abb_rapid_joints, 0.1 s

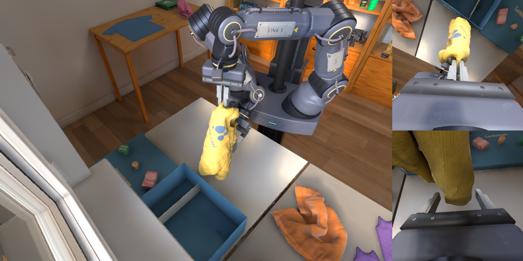R joints -17 47 25 128 -112 71 141, 441 -53 110, 74 -17 -64, -23 -97 0, 87. L joints -36 43 5 51 -20 99 51, 488 -36 363, 1 0 -100, 21 -98 0, 5. Torso joints 505. Base. Camera 977 216 814, -55 -41 -72, -54 84 -6
T_ROB_R: MoveAbsJ [-17.3,47.4,25.2,128.5,-112.2,70.6,141.3], vmax, fine, tool0;
T_ROB_R: g_MoveTo 87.2;
T_ROB_L: MoveAbsJ [-36.2,42.8,5.2,50.7,-19.5,99.2,51.2], vmax, fine, tool0;
T_ROB_L: g_MoveTo 5.0;
Set_torso [505.0];
Set_base [0.0,0.0,0.0];

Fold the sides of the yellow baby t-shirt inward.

T_ROB_R: MoveAbsJ [-17.5,47.8,25.0,128.6,-112.6,71.1,141.9], vmax, fine, tool0;
T_ROB_R: g_MoveTo 79.2;
T_ROB_L: MoveAbsJ [-36.2,42.7,5.2,50.7,-19.5,99.2,51.3], vmax, fine, tool0;
T_ROB_L: g_MoveTo 3.1;
